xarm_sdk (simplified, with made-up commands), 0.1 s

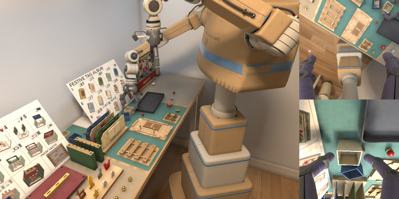R 480 -246 38, 17 30 -94, -86 51 1, 57, tips 0 -37 147, 0 37 147. L 348 -10 380, 0 0 -100, 0 -100 0, 126, tips 0 75 146, 0 -74 147. Base. Camera 473 807 679, -10 -86 -49, -99 14 -5
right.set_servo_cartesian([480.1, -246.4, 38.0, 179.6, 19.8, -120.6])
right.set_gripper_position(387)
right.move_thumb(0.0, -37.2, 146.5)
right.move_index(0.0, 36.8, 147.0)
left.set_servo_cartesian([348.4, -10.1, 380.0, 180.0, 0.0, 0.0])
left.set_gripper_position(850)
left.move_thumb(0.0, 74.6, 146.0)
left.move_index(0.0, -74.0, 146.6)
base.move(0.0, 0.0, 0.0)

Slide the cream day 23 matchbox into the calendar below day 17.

right.set_servo_cartesian([481.8, -244.5, 31.0, 179.9, 19.9, -120.6])
right.set_gripper_position(324)
right.move_thumb(0.0, -33.0, 146.5)
right.move_index(0.0, 32.3, 147.0)
left.set_servo_cartesian([347.2, -11.2, 380.3, 180.0, 0.0, 0.0])
base.move(0.0, -0.1, 0.0)
